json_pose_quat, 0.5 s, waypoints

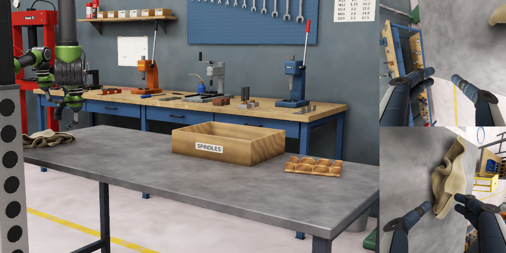R 283 78 113, -9 57 -82, -12 81 57, 44, tips 0 -31 146, 12 30 147, -12 30 147. L 439 269 190, 64 -17 -75, -73 18 -67, 32, tips 0 25 145, 12 -24 147, -12 -24 146. Base. Camera -1070 -1598 458, 80 58 -17, 59 -81 0
{"right": {"position": [0.283, 0.078, 0.113], "rotation": [0.023, 0.072, -0.951, -0.300], "gripper": 0.044, "thumb": [0.000, -0.031, 0.146], "index": [0.012, 0.030, 0.147], "middle": [-0.012, 0.030, 0.147]}, "left": {"position": [0.439, 0.269, 0.190], "rotation": [0.215, -0.576, 0.736, -0.284], "gripper": 0.032, "thumb": [0.000, 0.025, 0.145], "index": [0.012, -0.024, 0.147], "middle": [-0.012, -0.024, 0.146]}, "base": [0.000, 0.000, 0.000]}

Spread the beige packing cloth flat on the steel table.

{"right": {"position": [0.270, 0.084, 0.107], "rotation": [0.039, 0.125, -0.946, -0.296], "thumb": [0.000, -0.031, 0.145], "index": [0.012, 0.030, 0.146], "middle": [-0.012, 0.029, 0.147]}, "left": {"position": [0.433, 0.278, 0.191], "rotation": [0.217, -0.575, 0.736, -0.283]}, "base": [0.000, 0.001, 0.000]}
